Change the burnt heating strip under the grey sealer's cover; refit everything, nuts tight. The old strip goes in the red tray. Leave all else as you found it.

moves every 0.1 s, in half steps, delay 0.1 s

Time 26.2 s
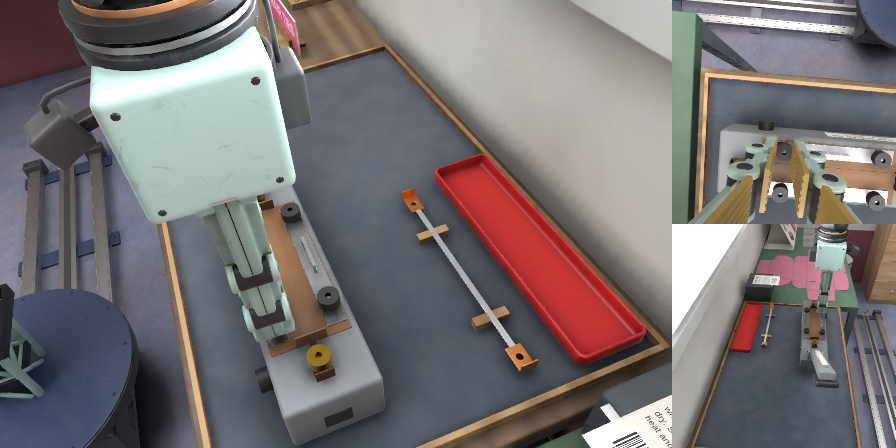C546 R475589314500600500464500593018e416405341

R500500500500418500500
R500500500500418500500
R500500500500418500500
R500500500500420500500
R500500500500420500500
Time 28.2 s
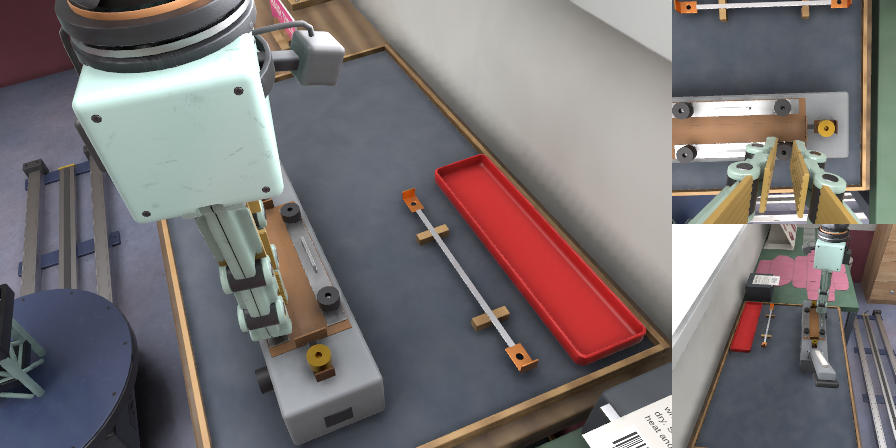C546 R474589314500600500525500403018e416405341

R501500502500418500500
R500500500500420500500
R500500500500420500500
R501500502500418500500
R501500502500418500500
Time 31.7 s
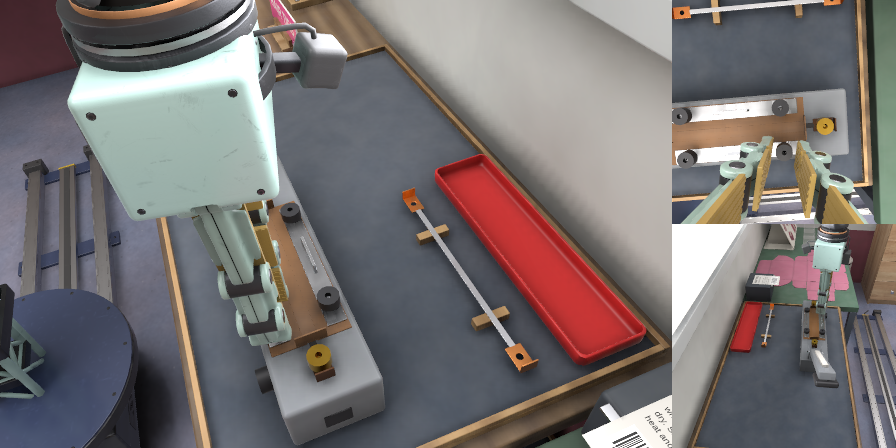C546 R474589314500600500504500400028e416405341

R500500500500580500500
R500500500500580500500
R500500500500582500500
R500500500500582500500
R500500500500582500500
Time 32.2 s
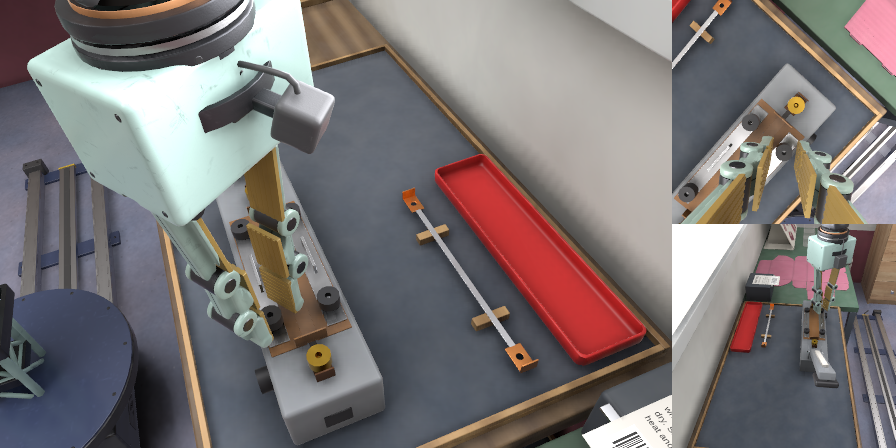C546 R474589314500600500435500424028e416405341

R500500500500580500500
R500500500500580500500
R500500500500560500500
R500500500500528500500
R500500500500506500500
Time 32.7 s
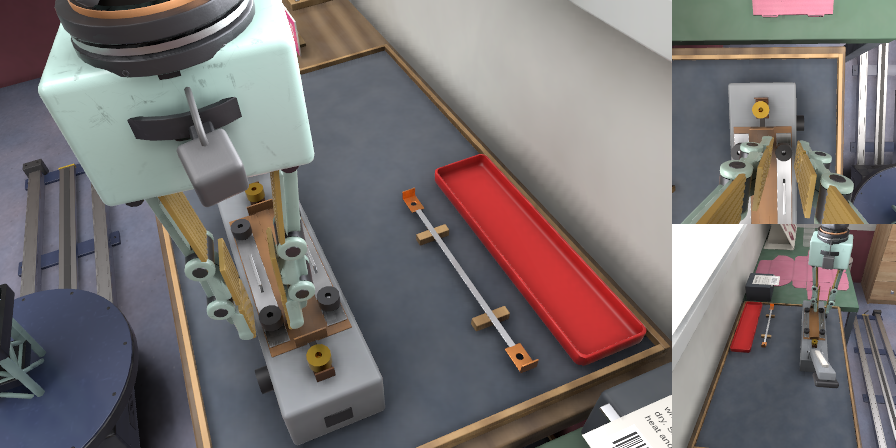C546 R474589314500600500401500484028e416405341

R500500500500500500472
hold
hold
hold
hold
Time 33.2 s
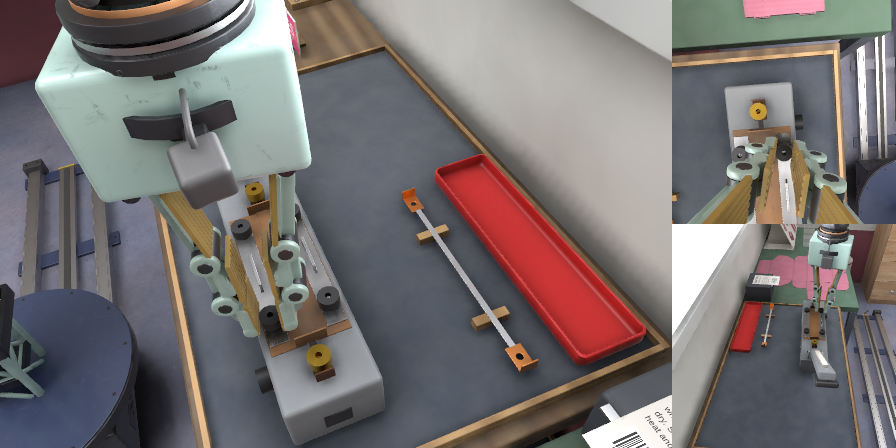C546 R474589314500600500401500487018e416405341

hold
R500500500500466500500
R500500500500430500500
R500500500500416500500
R500500500500418500500
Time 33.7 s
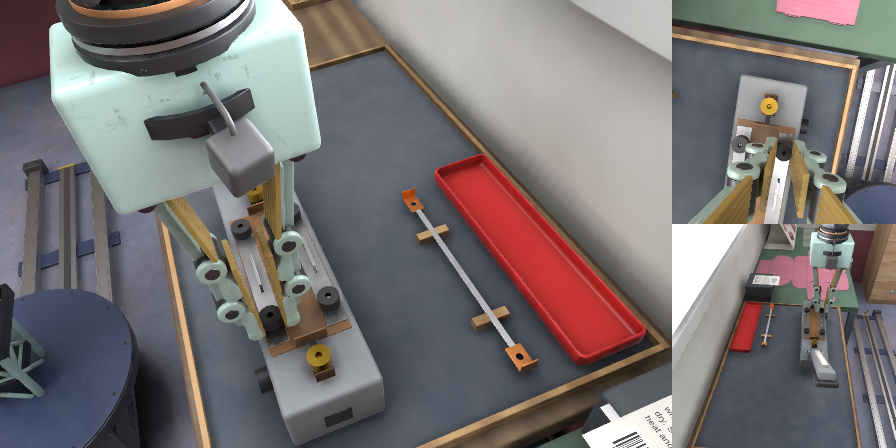C546 R474589314500600500410500456018e416405341

R500500500500418500500
R500500500500416500500
R500500500500416500500
R500500500500416500500
R500500500500416500500
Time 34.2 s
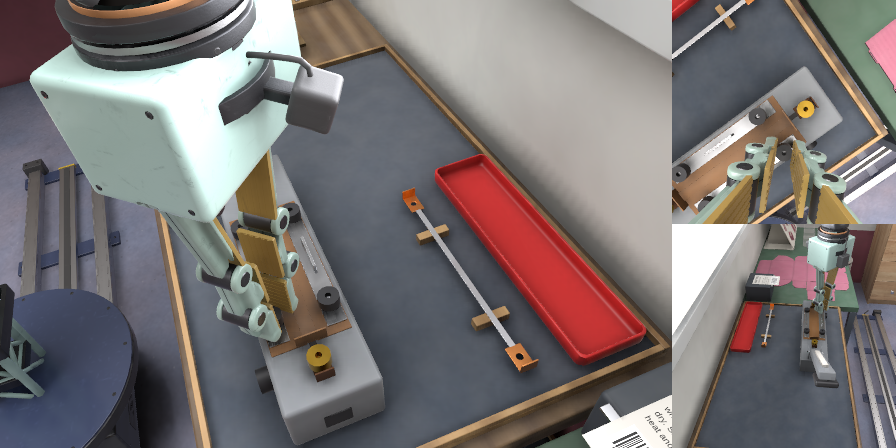C546 R474589314500600500466500406018e416405341

R500500500500418500500
R500500500500418500500
R500500500500416500500
R500500500500416500500
R500500500500416500500
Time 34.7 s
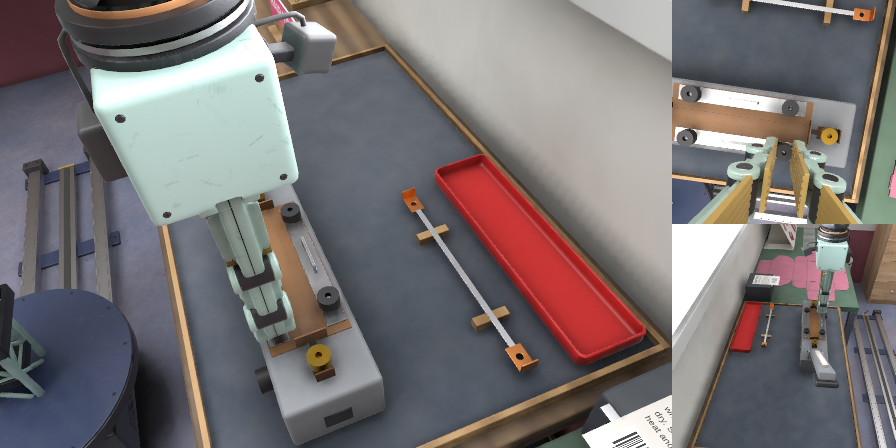C546 R475589314500600500542500409018e416405341

R500500500500418500500
R500500500500418500500
R500500500499416498500
R500500500499416498500
R500500500500418500500
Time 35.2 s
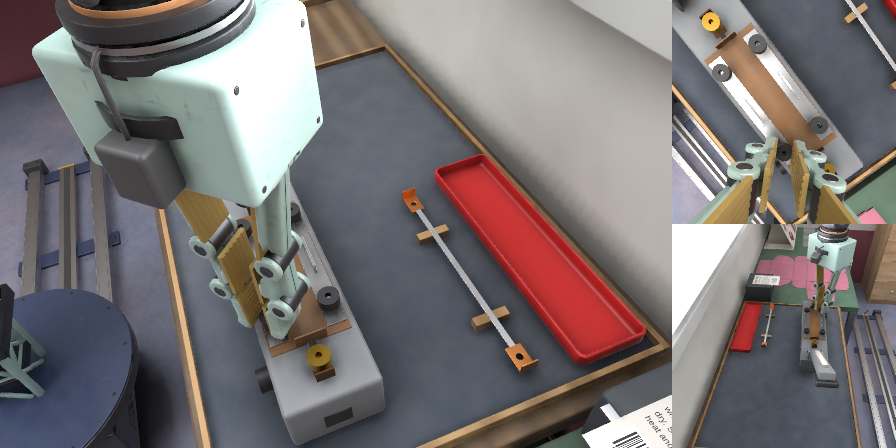C546 R475589314500600500593500464018e416405341

R500500500500418500500
R500500500500418500500
R500500500500416500500
R500500500500416500500
R500500500500438500500
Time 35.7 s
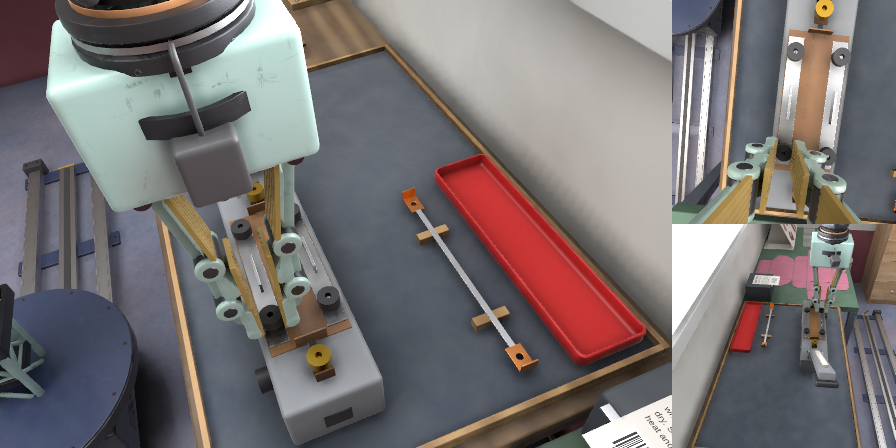C546 R475589314500600500592500539018e416405341

R500498500500472500500
hold
R500496500
hold
hold
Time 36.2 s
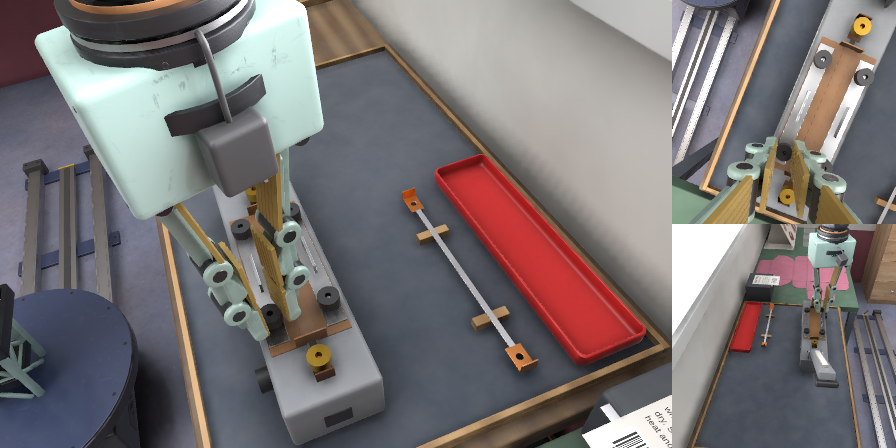C546 R475588314500600500582500557018e416405341

hold
R500490500
R500478500500502500500
R503474501500516500500
R511482503500534500500
R527490507500552500500
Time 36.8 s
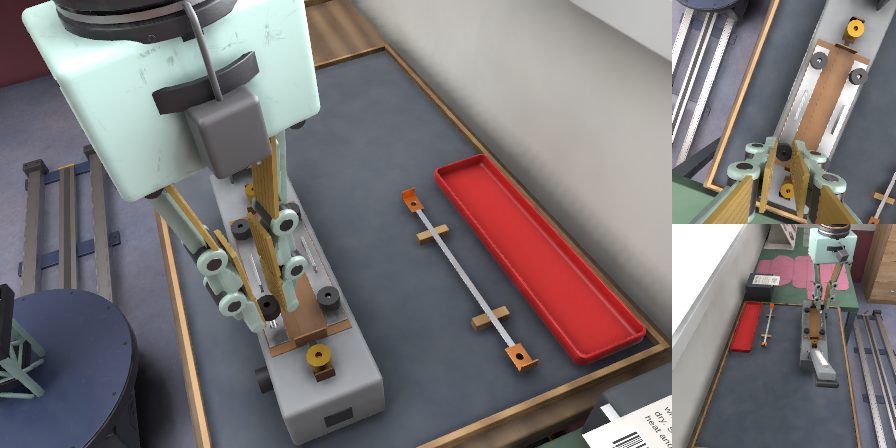C546 R475584314500600500585500553018e414402342

R543496509500566500500
R554500512500574500500
R557502512500578500500
R556502511500580500500
R556500511499580498500
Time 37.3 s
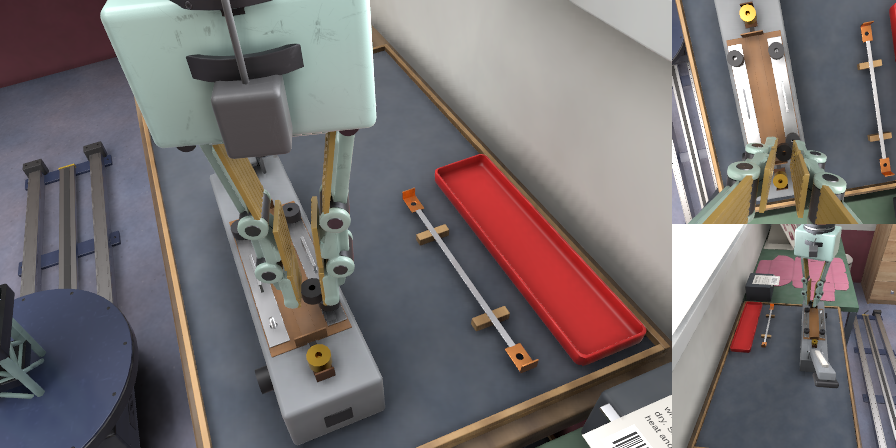C546 R486583317499600500600501495018e419406344

R555500513499578498500
R555502513498578497500
R551506511500580496500
R546510510501580497500
R535520507501578497500
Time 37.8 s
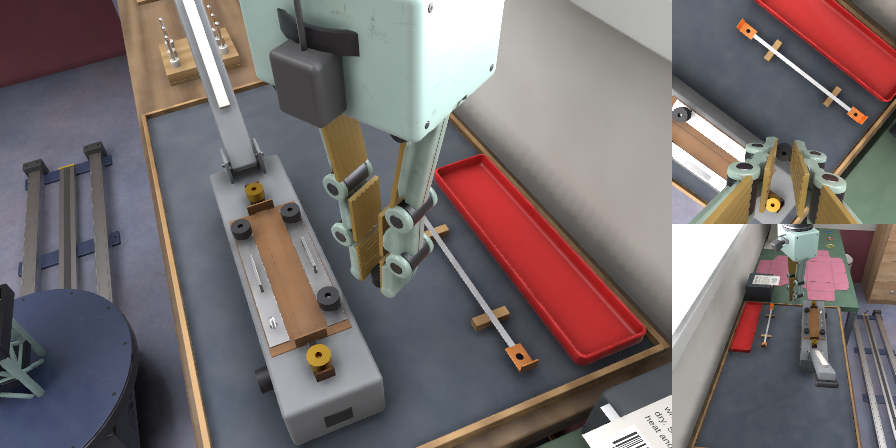C546 R500583320499600500570500429018e426412347

R526530505499578498500
R514542503499580498500
R505552501499580498500
R502554499501578497500
R500554500501578497500
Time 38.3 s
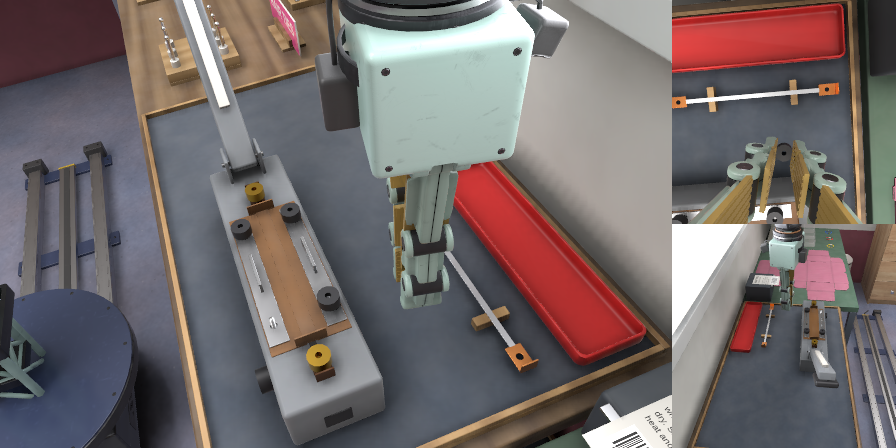C546 R506592321499600500505500400018e432420347

R500548500499568498500
R498540501499554498500
R500530500499532498500
R500518500500512500500
R500510500500502500500
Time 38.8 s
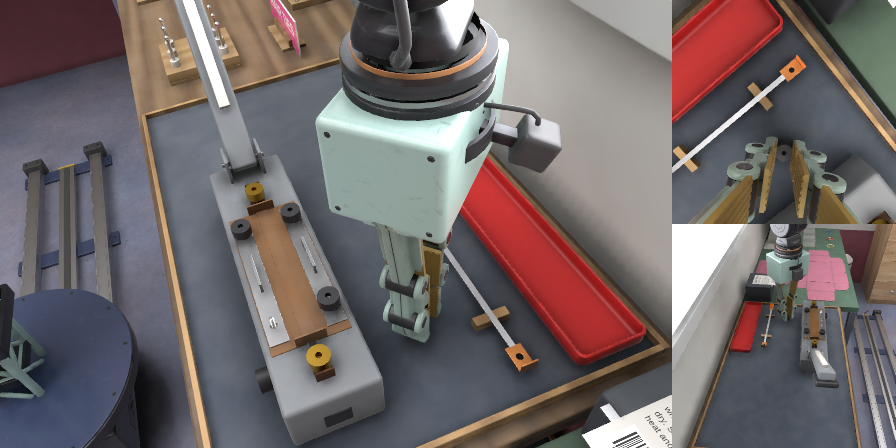C546 R506604321500600500452500412018e437427345

hold
hold
hold
R500500500500500500510
R500500500500500500509
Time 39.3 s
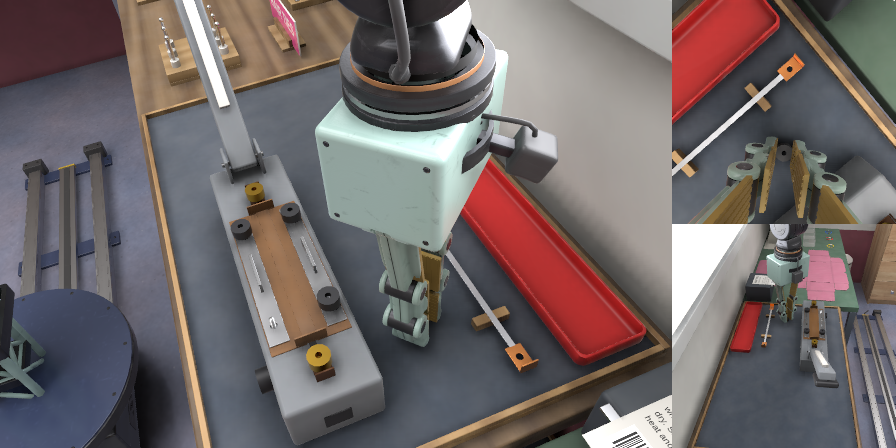C546 R506605321500600500451500413018e437428345

hold
hold
hold
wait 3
R500488500
R500474500500504500500
